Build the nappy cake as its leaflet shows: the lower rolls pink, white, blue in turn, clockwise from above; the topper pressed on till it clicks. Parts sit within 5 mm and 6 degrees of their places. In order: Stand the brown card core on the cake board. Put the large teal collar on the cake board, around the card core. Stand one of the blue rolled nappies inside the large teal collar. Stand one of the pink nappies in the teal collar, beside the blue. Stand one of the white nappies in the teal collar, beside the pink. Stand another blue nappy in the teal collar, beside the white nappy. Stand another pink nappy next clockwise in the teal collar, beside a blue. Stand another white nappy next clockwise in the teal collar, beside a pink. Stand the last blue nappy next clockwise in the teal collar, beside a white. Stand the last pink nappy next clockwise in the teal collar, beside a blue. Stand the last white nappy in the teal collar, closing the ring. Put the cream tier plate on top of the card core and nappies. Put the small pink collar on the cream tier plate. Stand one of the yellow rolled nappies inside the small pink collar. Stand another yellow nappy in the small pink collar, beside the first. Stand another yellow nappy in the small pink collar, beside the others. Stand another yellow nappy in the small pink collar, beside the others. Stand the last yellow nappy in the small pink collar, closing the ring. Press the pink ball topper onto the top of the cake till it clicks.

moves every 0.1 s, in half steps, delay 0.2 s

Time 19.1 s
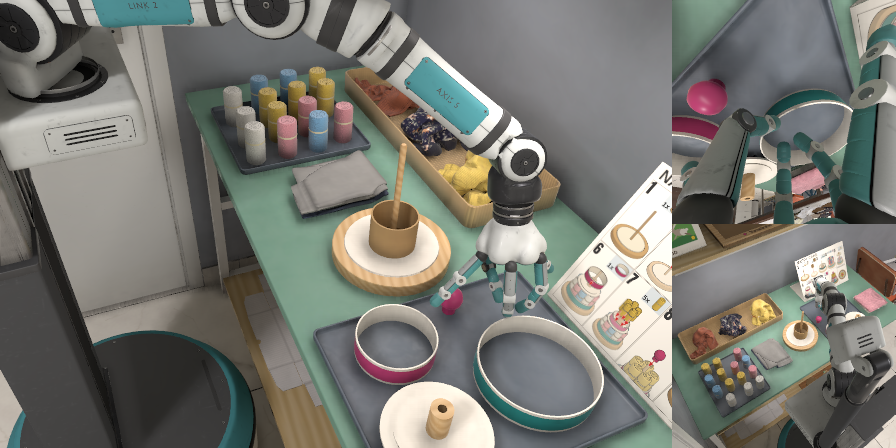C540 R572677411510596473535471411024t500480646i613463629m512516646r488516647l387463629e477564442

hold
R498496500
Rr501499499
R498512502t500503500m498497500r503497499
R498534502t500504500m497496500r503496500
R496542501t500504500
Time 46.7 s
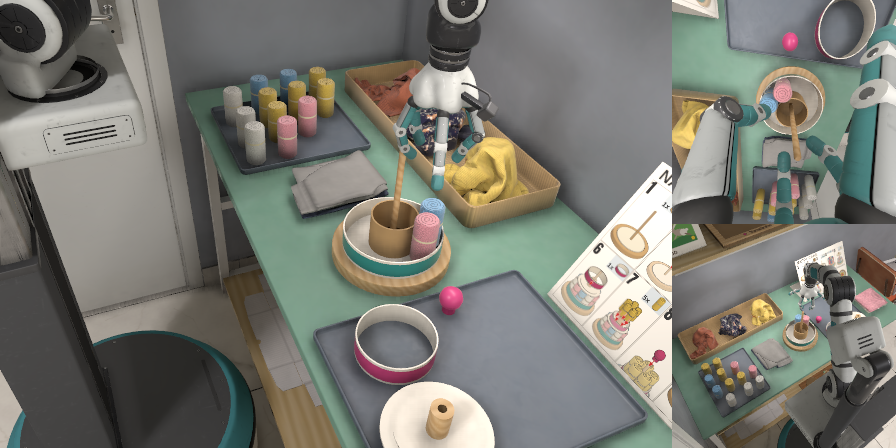C540 R539627453500600500409500541059t500462647i613464629m522530646r478530646l388463630e452515454

R423506574500520500500
R423508572500518502500
R423508572500518502500
R423508574500520500500
R423508572502520500500
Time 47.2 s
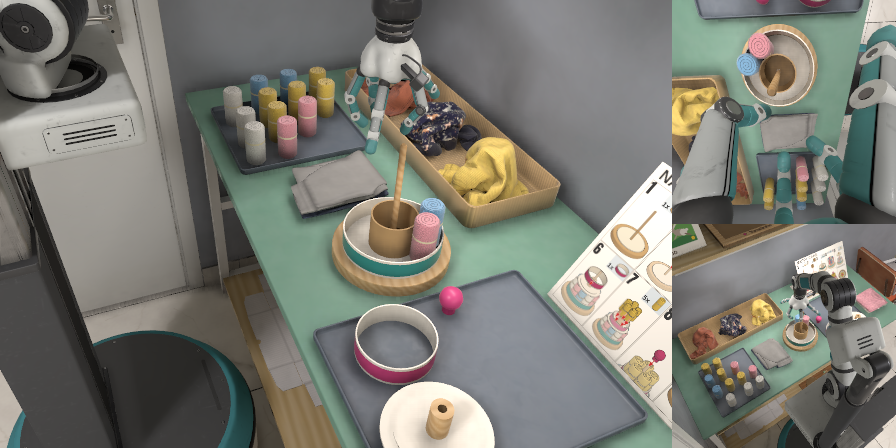C540 R519628473500600500417500556059t500462647i613464629m522530646r478530646l387464629e439505461

R423508572502520502500
R423508572500520502500
R423510572500518500500
R423510572502518500500
R425508572502520502500
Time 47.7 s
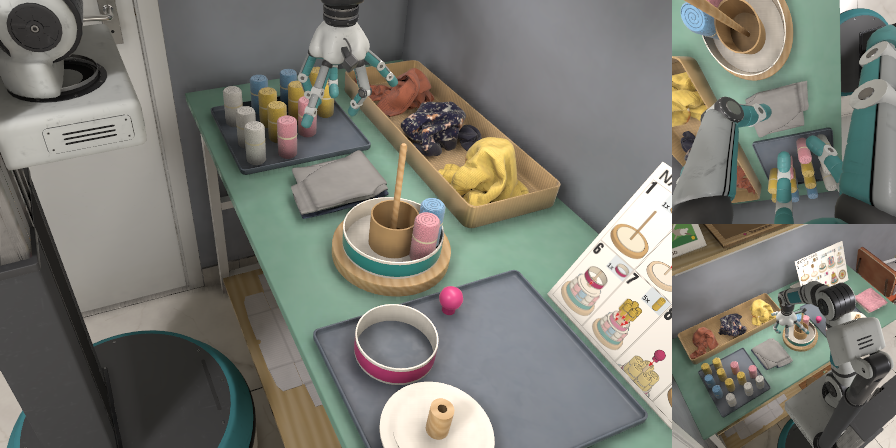C540 R498630493500600499430501571059t500462647i613464629m522530646r478530646l387464629e428500468

R425508572502520502500
R425510572500518500500
R423508572500518500500
R425508572502520502500
R424512570502520502500
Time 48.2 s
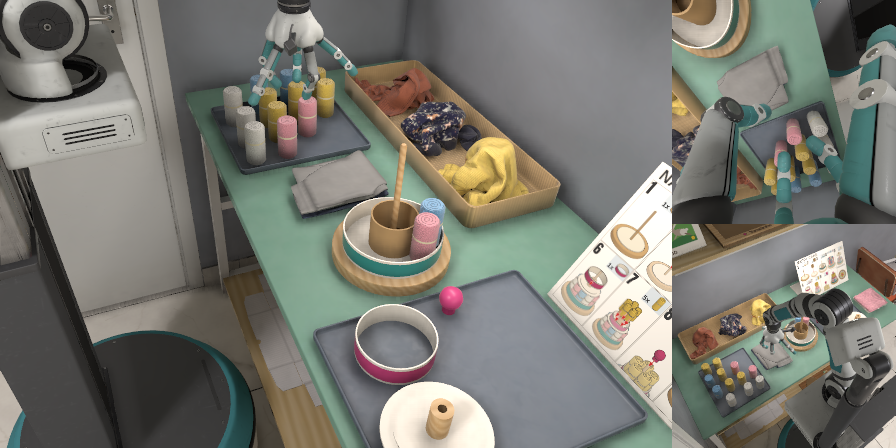C540 R478633514501600499443501582059t500462647i613464629m522530646r478530646l387464629e419498474

R428524567502518502500
R431538565502516502500
R445560552502514502500
R460582536502510500500
R478594521502506500500
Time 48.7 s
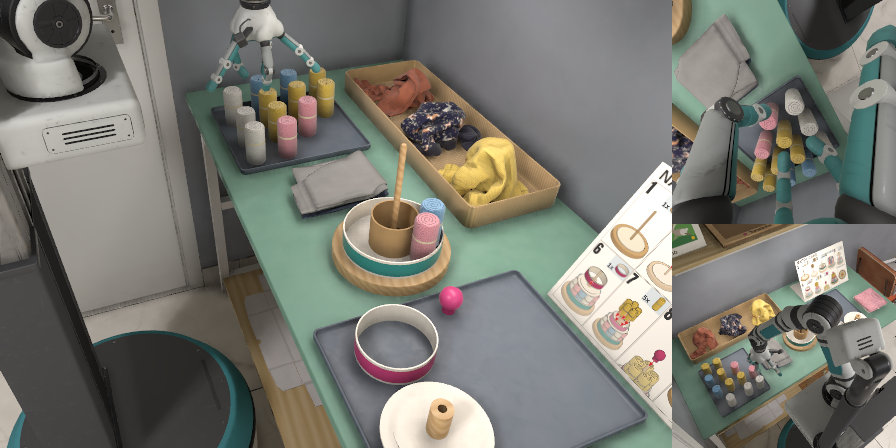C540 R458641533500600500458501591059t500462647i613464629m522530646r478530646l387464629e415499483

R491592508
R498572498
R499550496
R499524496
R499506496500500500500
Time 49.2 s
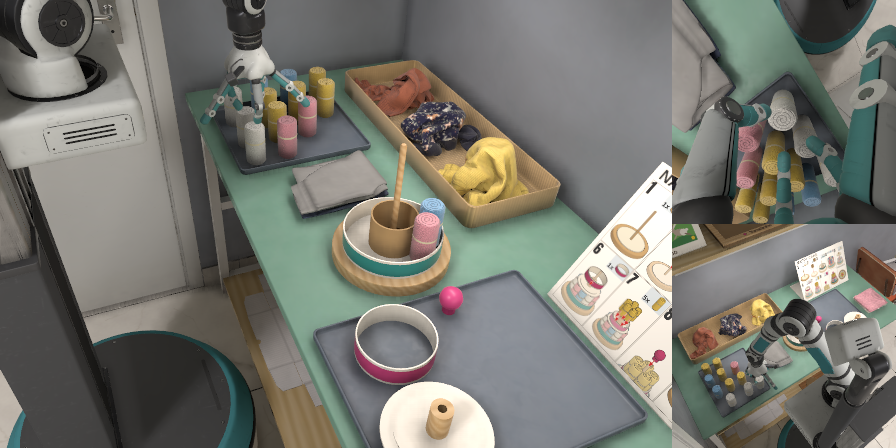C540 R454663537500600500462500593059t500462647i613464629m522530646r478530646l387464629e424509499

hold
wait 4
R501498496
hold
hold
hold
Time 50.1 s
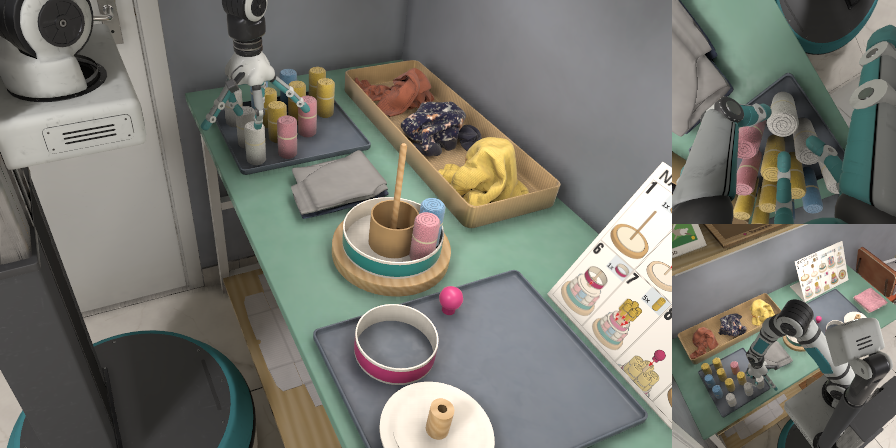C540 R454665537500600500462500593059t500462647i613464629m522530646r478530646l387464629e426511501

R497518496t500504500m498498501r502498501
R499538496t500507500m496495501r504495501
R502538498t500510500m494492500r505492500
R500524498t500506500m497495500r503495500
R497510496t500505500m496495500r504495500
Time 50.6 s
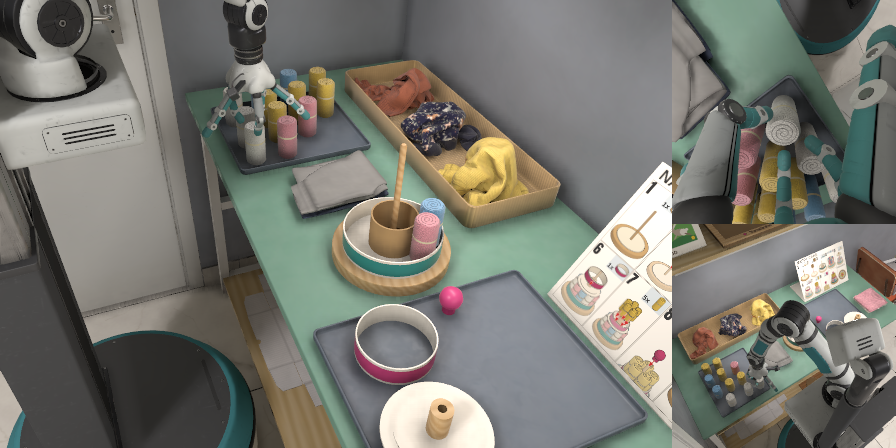C540 R454671537500600500462500593052t500467647i613464629m520528647r480528647l387464629e428514503

Rt500503499m499498499r502498499l500500501
Rt500506497i497501502m497496497r503496497l502501502
R499496496t500507497i493502506m497495497r504495497l506502505
R502478491t500508497m496494498r504494498l506502505
R509456484i494502505l506502505
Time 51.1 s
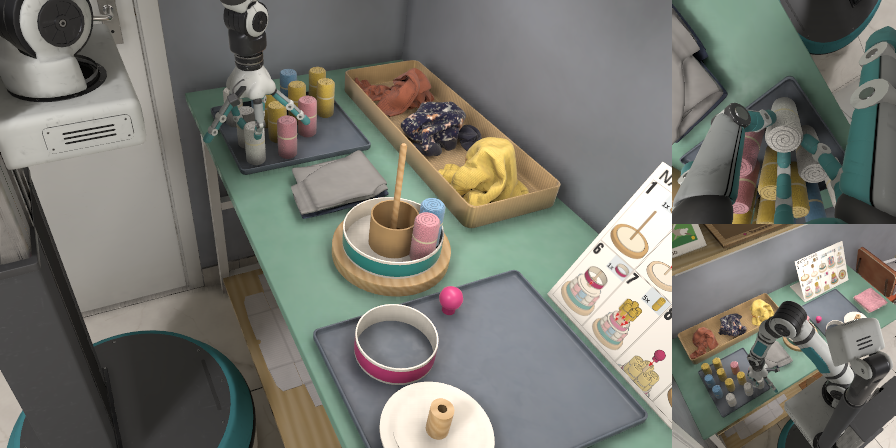C540 R454673537500600500462500593042t500472647i611464631m517524646r483524646l388464630e429516505

R525442460i494502505l506502505
R542440437500496500500i494502505l506502505
R552444420i494502504l506502504
R554450414500496500500l506502504
R554452414500496500500l507502504
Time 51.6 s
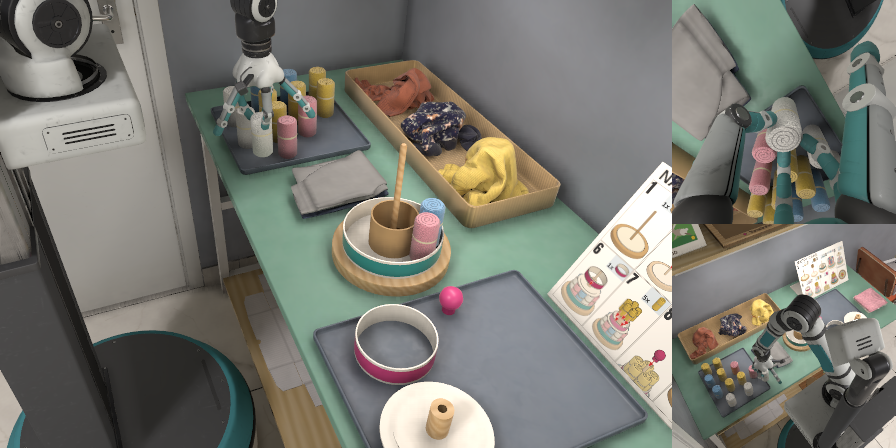C540 R461661527500600500460500592039t500473646i602467638m517523647r483523647l397467637e428509495

R554454414498496500500i496501502l507502504
R556454413498496500500t500505498i495502503l507502504
R556454413500494498500i494502503m497496498l507502503
R556454413500494498500
R556454413498496500500i496501502r503496498l503501502
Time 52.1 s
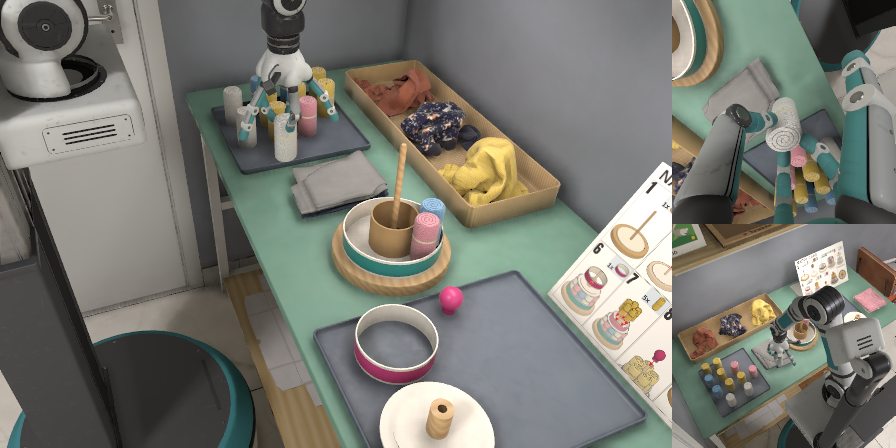C540 R476648504500600501457499590038t500474646i595469642m516522646r484522647l407470643e427501477

R558454413498496500500i496501502
R558454413498496498500
R558454413498496498500
R558456413498496500500
R563460416500496500500
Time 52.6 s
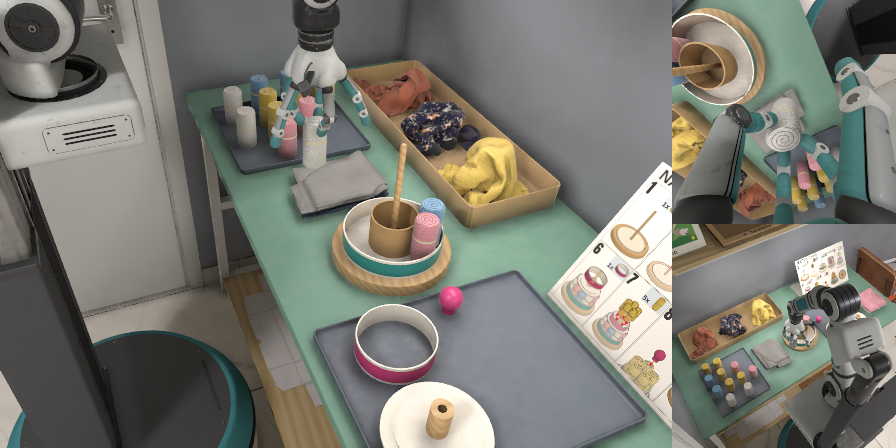C540 R492636481500600501453499588038t500474646i589471645m516522646r484522646l411471645e425498465

R568466419500496500500
R574476422
R579484427498498498500
R584494430
R585508436
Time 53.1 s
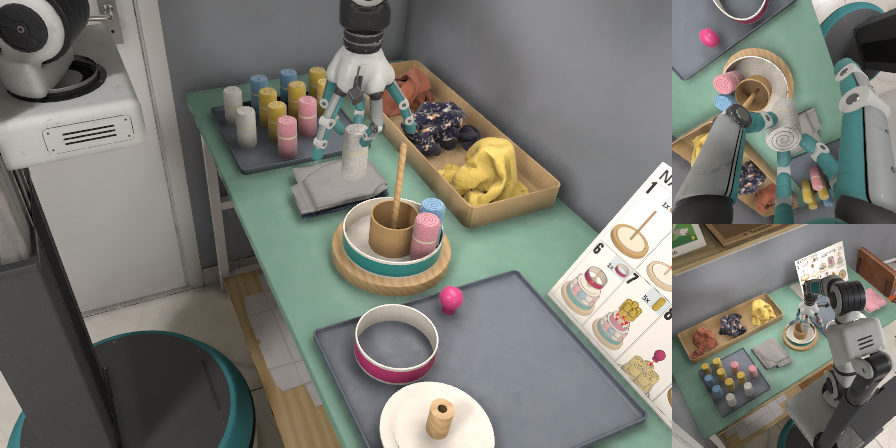C540 R510627459499600501451499587037t500474646i589471645m516522646r484522646l411471645e430500457

R577532446
R562552455
R537556472
R516548489
R502526498
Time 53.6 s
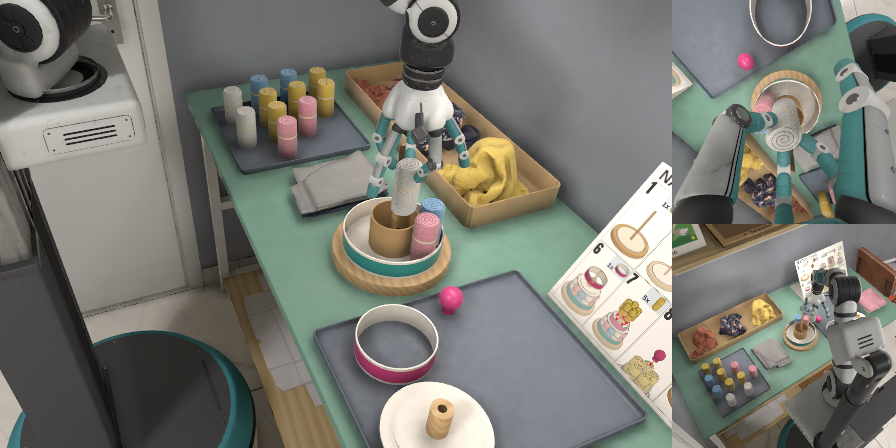C540 R531635444499600500450499587037t500474646i589471645m516522646r484522646l411471645e447511451

hold
R496500501
hold
hold
hold
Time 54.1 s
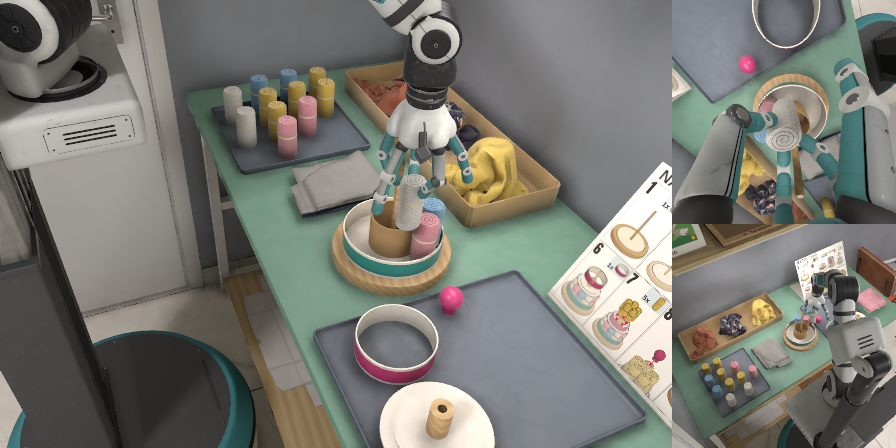C540 R532640443500600500450500587037t500474646i589471645m516522646r484522646l411471646e451515450

hold
R496496503
hold
hold
hold
R498522498
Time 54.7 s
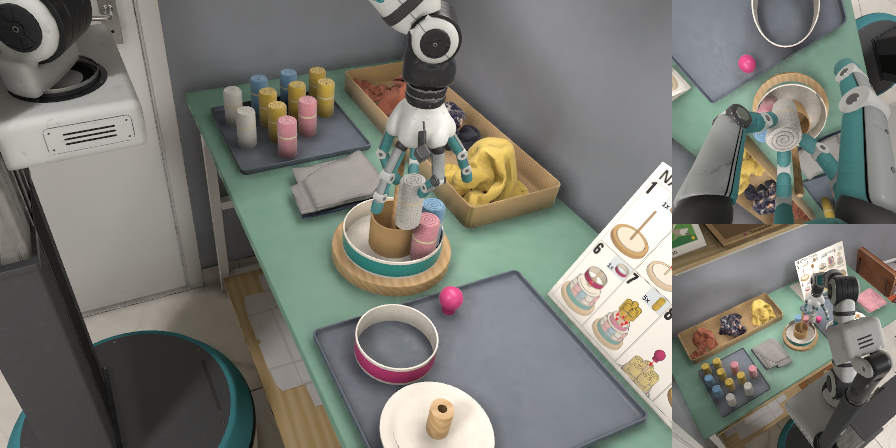C540 R532640443500600500450500587037t500474646i589471645m516522646r484522646l411471645e451515451

R498546498
R498564500
R498568500
R498570500
R498564500
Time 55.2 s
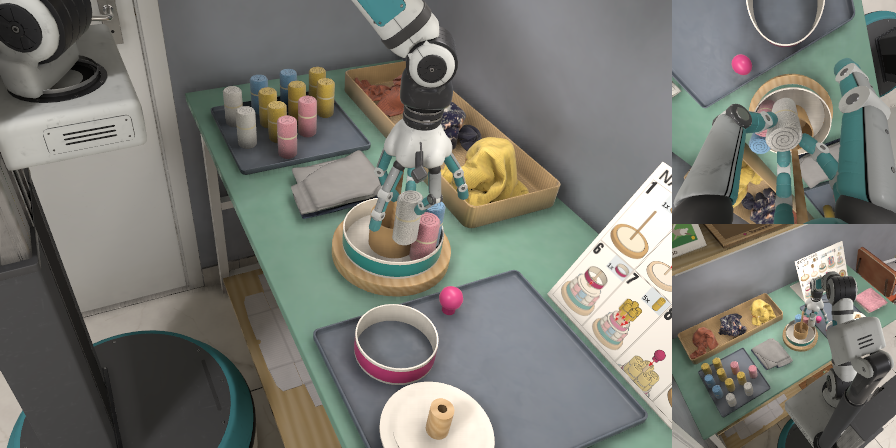C540 R532651443500600500450500587037t500474646i589471645m516522646r484522646l411471646e455519450

R498554500
R498540500
R498520498
R498504498
hold
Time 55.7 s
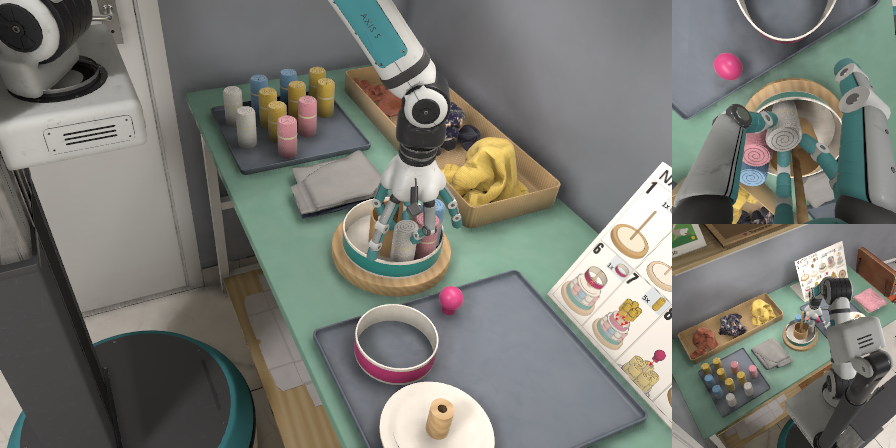C540 R532666444500600500450500587037t500474646i589471645m516522646r484522646l411471646e463528450

R498498500
Rm498497499
R498500500t500501500m499499500r501499500
Rt500499500m500501500r500501500
Rr499501500
Rt500499500m501501500
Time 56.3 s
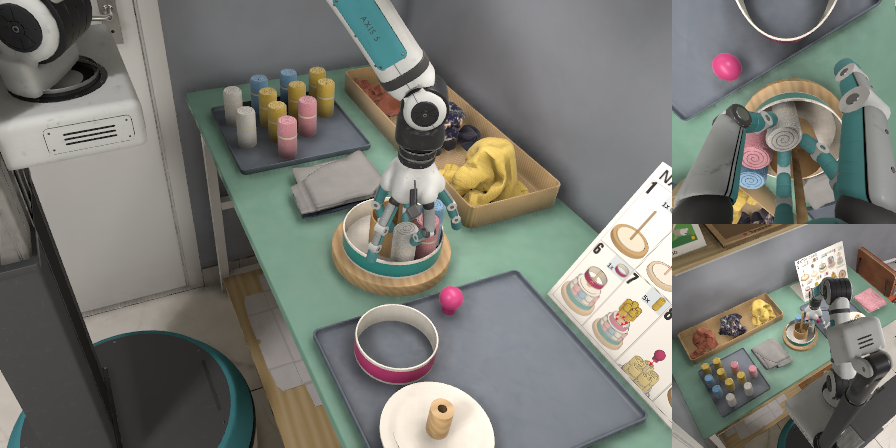C540 R532667444500600500450500587038t500474646i589471645m516522646r484522646l411471646e463528450

Rt500499500m501501500r499501500
Rt500497500m502503500r498502500
Rt500492500i508497496m504505500r496505500l492497496
R500494500t500491500i513496492m505507500r495507500l487496492
R500474500i518494488l484495489
R498448500i515495489l485495489
R496420499l489496491
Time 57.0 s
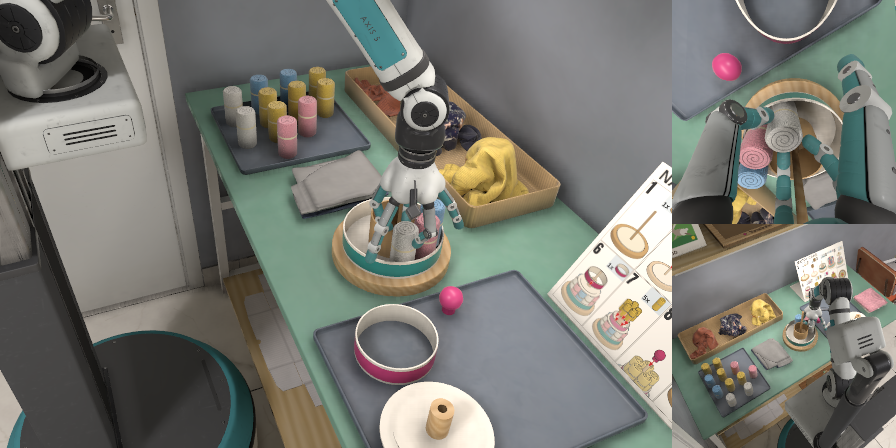C540 R532666444500600500450500587052t500466646i595469643m520527647r480527646l405469643e463528450

R496400499i507498494l492498494
R498390500l496499496
R498388502i503499497
R495392507500502500500
R487404519500504500500l498499498
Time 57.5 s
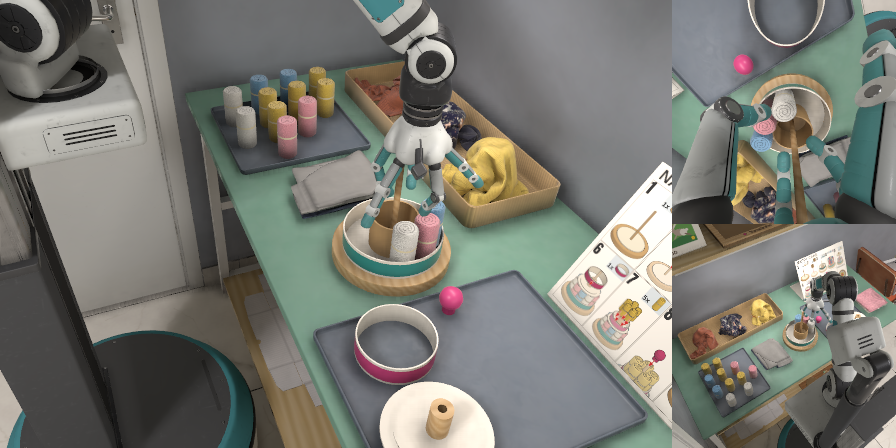C540 R532645443501600500450500587059t500462646i611464631m522531647r478530647l388464630e453517451

R469444551500508502500i501500500l498499498
R453486583500512502500
R448508598500514500500l496499496
R446512598500516500500l496499496
R446512596500516502500
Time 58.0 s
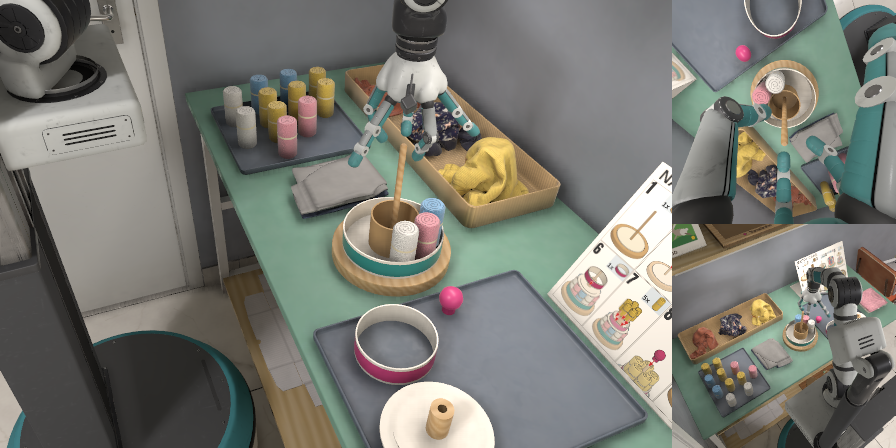C540 R526626454501600500456500590059t500462646i614463628m522531647r478530647l391464633e441506455

R445510594502516502500
R447510594502514500500
R445512594502514500500
R448510596502516500500
R448510596500516502500
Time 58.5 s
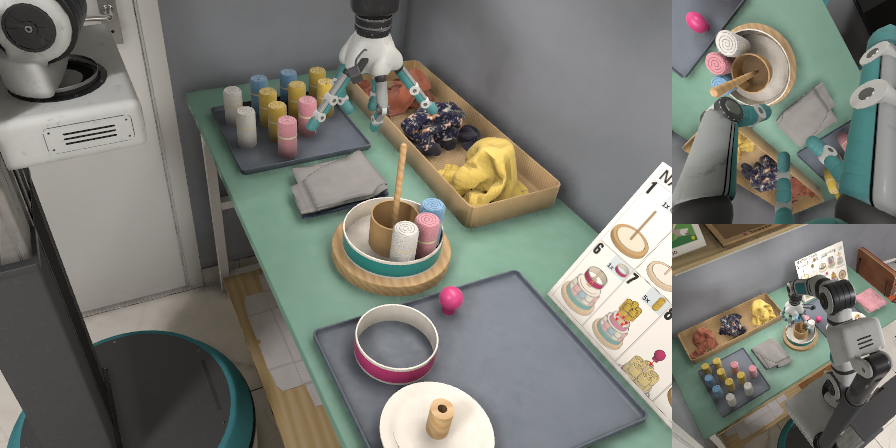C540 R512629481500600499469501595059t500462646i613464629m522531647r477530647l390465632e434503465

R447512594500514502500
R445512594502514500500
R445510594502514500500
R447510594502516502500
R447510594502516502500
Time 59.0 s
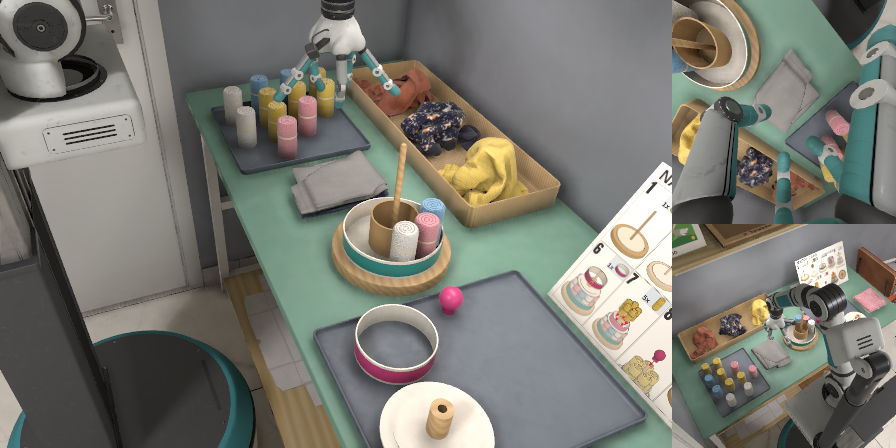C540 R498633508501600499483501599059t500462646i613464629m522531647r477530647l390465632e429502475

R447510594502514500500
R447510594502514500500
R447510594502516502500
R447510594502516502500
R449510594502514500500
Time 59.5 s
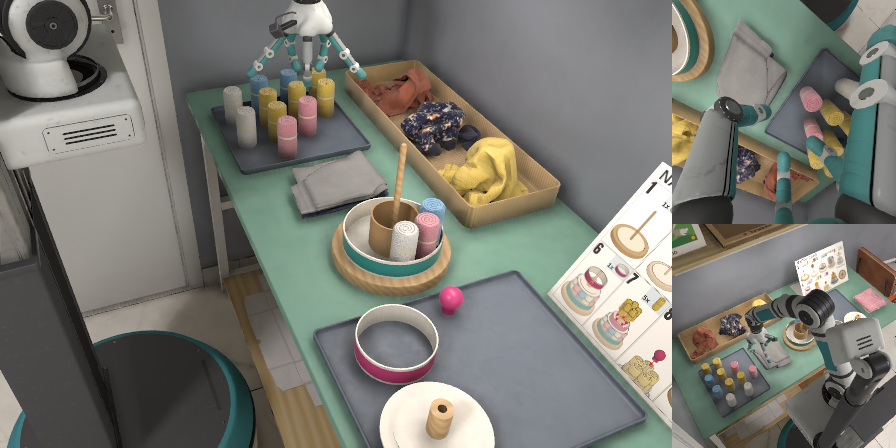C540 R483636534501600499498501600059t500462646i613464629m522531647r477530647l390465632e426504486

R449510594502514500500
R447510594502514502500
R447510594502516502500
R447510592500516500500
R447512592500514500500
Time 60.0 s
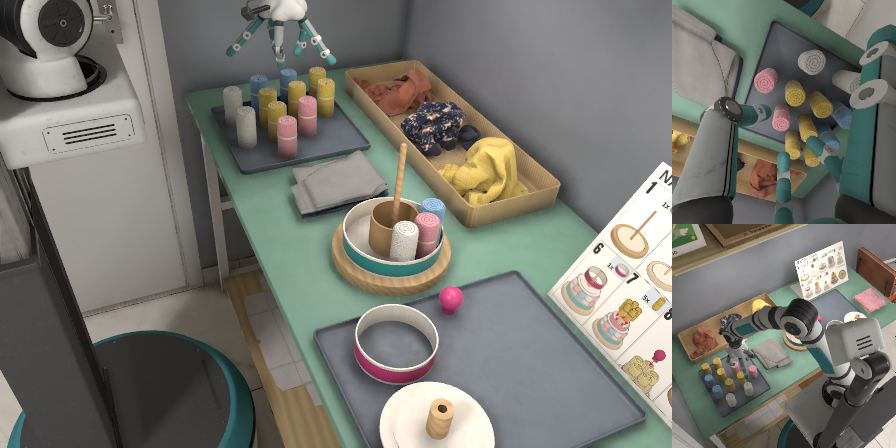C540 R469640561500600500512500599059t500462646i613464629m522531647r477530647l390465632e423509499

R447518592502514502500
R452534587502514502500
R458552576502512500500
R468572555502508500500
R478584535502506500500
